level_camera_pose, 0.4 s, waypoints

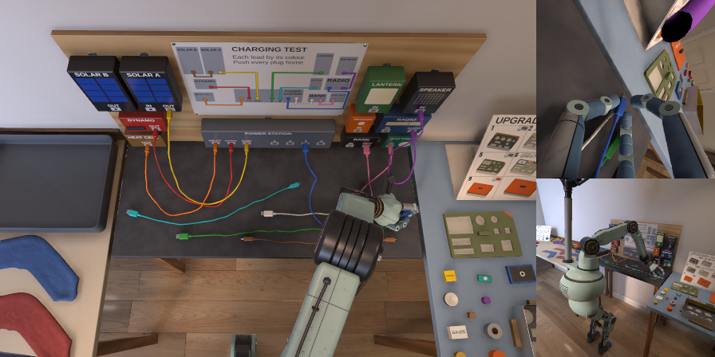R 428 1089 302, 81 58 6, 36 -40 -85, 20, tips 0 -19 146, 14 8 146, -16 10 146. Base. Camera 1877, 1 94 35, 100 -1 0
R607772326581558506536460415020t500500500i500500500m500500500 B500500500

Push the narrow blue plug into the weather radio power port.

R606772326582557506535460415021i502501501m501500500
